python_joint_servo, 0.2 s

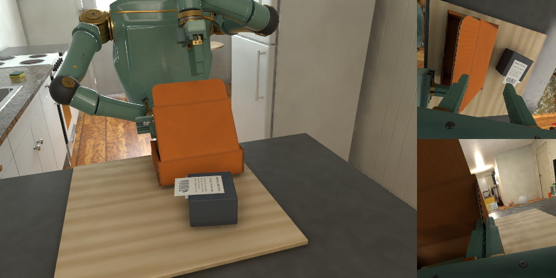R joints 63 25 -115 109 3 -132 -18, 474 -104 140, 99 -6 15, -5 -100 -4, 2. L joints 95 13 -72 92 122 -133 34, 494 23 309, 31 1 -95, 95 0 31, 55. Torso joints 427. Base. Camera 1361 -188 509, -88 24 -42, 28 96 -3
right.servo_j([1.100, 0.441, -2.015, 1.906, 0.056, -2.313, -0.315])
right.gripper.move(0.002)
left.servo_j([1.658, 0.225, -1.254, 1.610, 2.137, -2.318, 0.590])
left.gripper.move(0.055)
torso.move(0.427)
base.move(0.000, 0.000, 0.000)

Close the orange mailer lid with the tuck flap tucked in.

right.servo_j([1.099, 0.440, -2.017, 1.905, 0.051, -2.313, -0.310])
right.gripper.move(0.000)
left.servo_j([1.607, 0.230, -1.254, 1.620, 2.087, -2.294, 0.572])
